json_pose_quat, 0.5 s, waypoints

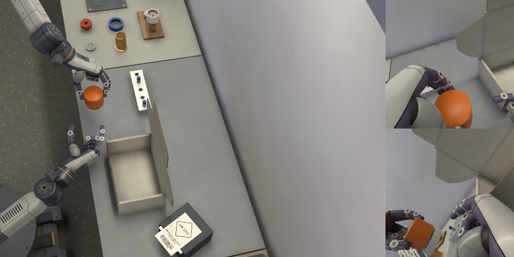R 490 -2 111, 21 96 20, 98 -21 0, 52, tips 15 1 124, 15 92 125, 6 43 74, -10 40 66, -21 39 59. L 526 86 169, 0 -43 -90, -100 -1 1, 52, tips 16 -13 124, 23 -80 125, 6 -80 125, -10 -43 56, -22 -42 50. Camera 488 -866 1503, 20 49 -85, 97 -25 8
{"right": {"position": [0.490, -0.002, 0.111], "rotation": [0.488, -0.490, -0.397, -0.604], "gripper": 0.052, "thumb": [0.015, 0.001, 0.124], "index": [0.015, 0.092, 0.125], "middle": [0.006, 0.043, 0.074], "ring": [-0.010, 0.040, 0.066], "little": [-0.021, 0.039, 0.059]}, "left": {"position": [0.526, 0.086, 0.169], "rotation": [0.159, 0.695, -0.684, 0.156], "gripper": 0.052, "thumb": [0.016, -0.013, 0.124], "index": [0.023, -0.080, 0.125], "middle": [0.006, -0.080, 0.125], "ring": [-0.010, -0.043, 0.056], "little": [-0.022, -0.042, 0.050]}}

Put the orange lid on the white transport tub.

{"right": {"position": [0.490, -0.003, 0.111], "gripper": 0.051, "thumb": [0.015, 0.002, 0.124], "index": [0.015, 0.093, 0.125], "middle": [0.006, 0.044, 0.075], "ring": [-0.010, 0.040, 0.067]}, "left": {"position": [0.507, 0.073, 0.178], "rotation": [0.091, 0.891, -0.394, 0.208], "gripper": 0.037, "thumb": [0.019, -0.051, 0.114], "index": [0.021, -0.062, 0.122], "middle": [0.006, -0.061, 0.120]}}
